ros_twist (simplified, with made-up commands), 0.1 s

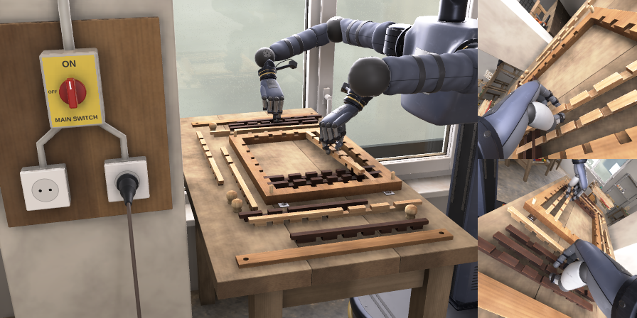R 447 -374 31, 0 0 -100, -1 100 0, 4, tips 15 33 124, 16 61 125, 6 43 74, -10 40 66, -21 39 59. L 380 -2 40, 2 15 -99, -99 -10 -3, 2, tips 15 -35 124, 16 -59 125, 7 -45 63, -10 -43 56, -22 -42 51. Base. Camera 932 1355 587, -18 -91 -37, -98 20 -2

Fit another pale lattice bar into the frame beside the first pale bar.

right_twist: {linear: {x: 0.000, y: 0.000, z: 0.000}, angular: {x: 0.00, y: 0.00, z: 0.00}}
right_gripper: {position: 0.011}
right_thumb: {thumb_x: 0.000, thumb_y: 0.000, thumb_z: 0.000}
right_index: {index_x: 0.000, index_y: 0.000, index_z: 0.000}
right_middle: {middle_x: 0.000, middle_y: 0.000, middle_z: 0.000}
right_ring: {ring_x: 0.000, ring_y: 0.000, ring_z: 0.000}
right_little: {little_x: 0.000, little_y: 0.000, little_z: 0.000}
left_twist: {linear: {x: 0.001, y: -0.002, z: -0.026}, angular: {x: -0.19, y: -0.01, z: -0.26}}
left_gripper: {position: 0.000}
left_thumb: {thumb_x: 0.000, thumb_y: 0.000, thumb_z: 0.000}
left_index: {index_x: 0.000, index_y: 0.000, index_z: 0.000}
left_middle: {middle_x: 0.000, middle_y: 0.000, middle_z: 0.000}
left_ring: {ring_x: 0.000, ring_y: 0.000, ring_z: 0.000}
left_little: {little_x: 0.000, little_y: 0.000, little_z: 0.000}
cmd_vel: {linear: {x: 0.000, y: 0.000}, angular: {z: 0.00}}
